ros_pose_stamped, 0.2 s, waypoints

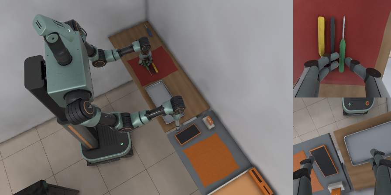R 544 -237 117, 0 0 -100, 0 100 0, 126, tips 0 -75 146, 12 74 147, -12 74 147. L 476 256 31, 0 0 -100, -97 -23 0, 14, tips 0 15 146, 12 -16 147, -12 -16 147. Base. Camera 301 -688 1493, 7 42 -91, 97 -23 -3
right_pose: {position: {x: 0.5444, y: -0.2369, z: 0.1169}, orientation: {x: 0.000, y: -1.000, z: 0.001, w: 0.001}}
right_gripper: {position: 0.1261}
right_thumb: {thumb_x: 0.0000, thumb_y: -0.0749, thumb_z: 0.1456}
right_index: {index_x: 0.0115, index_y: 0.0736, index_z: 0.1467}
right_middle: {middle_x: -0.0115, middle_y: 0.0736, middle_z: 0.1467}
left_pose: {position: {x: 0.4755, y: 0.2565, z: 0.0312}, orientation: {x: 0.786, y: -0.618, z: -0.001, w: 0.000}}
left_gripper: {position: 0.0138}
left_thumb: {thumb_x: 0.0000, thumb_y: 0.0152, thumb_z: 0.1457}
left_index: {index_x: 0.0115, index_y: -0.0157, index_z: 0.1470}
left_middle: {middle_x: -0.0115, middle_y: -0.0157, middle_z: 0.1468}
base: {forward: 0.0000, left: 0.0000, turn_left: 0.000}

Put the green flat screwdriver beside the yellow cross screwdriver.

right_pose: {position: {x: 0.5443, y: -0.2370, z: 0.1169}, orientation: {x: 0.000, y: -1.000, z: 0.001, w: 0.001}}
left_pose: {position: {x: 0.4814, y: 0.2533, z: 0.0368}, orientation: {x: 0.786, y: -0.618, z: -0.001, w: 0.000}}
left_gripper: {position: 0.0331}
left_thumb: {thumb_x: 0.0000, thumb_y: 0.0287, thumb_z: 0.1457}
left_index: {index_x: 0.0115, index_y: -0.0277, index_z: 0.1470}
left_middle: {middle_x: -0.0115, middle_y: -0.0287, middle_z: 0.1468}
base: {forward: 0.0000, left: -0.0001, turn_left: 0.000}
